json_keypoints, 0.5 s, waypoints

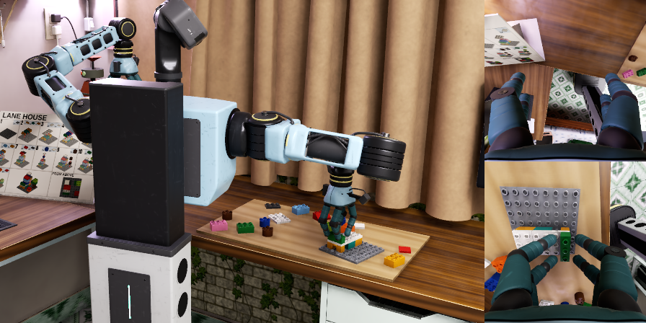R 300 -379 819, -2 0 -100, -91 42 2, 25, tips 19 -20 131, 19 21 131, -19 20 131, -19 -20 131. L 453 349 1106, 0 0 -100, 0 -100 0, 112, tips 19 66 131, 19 -66 131, -19 -66 131, -19 66 131. Base. Camera -1283 -651 1453, 91 32 -27, 33 -94 1
{"right": {"points": [303.2, -379.4, 939.1, 320.7, -388.3, 818.6, 280.2, -369.4, 819.6], "thumb": [18.9, -19.8, 130.6], "index": [18.6, 21.1, 130.8], "middle": [-18.6, 20.0, 130.9], "ring": [-18.6, -20.3, 130.6]}, "left": {"points": [453.1, 348.9, 1225.6, 452.8, 283.0, 1105.7, 452.8, 414.7, 1105.6], "thumb": [18.6, 66.1, 131.1], "index": [18.6, -66.1, 131.0], "middle": [-18.6, -66.1, 131.0], "ring": [-18.6, 66.1, 131.0]}, "base": [0.0, 0.0, 0.000]}

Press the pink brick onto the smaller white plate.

{"right": {"points": [385.4, -235.7, 967.0, 413.0, -236.6, 846.5, 354.3, -235.9, 847.4], "thumb": [19.0, -28.1, 130.4], "index": [18.6, 27.7, 130.8], "middle": [-18.6, 28.4, 130.6], "ring": [-18.6, -27.8, 130.6]}, "left": {"points": [452.9, 349.3, 1225.4, 452.8, 283.3, 1105.5, 452.8, 415.0, 1105.4]}, "base": [-0.1, -0.1, 0.000]}
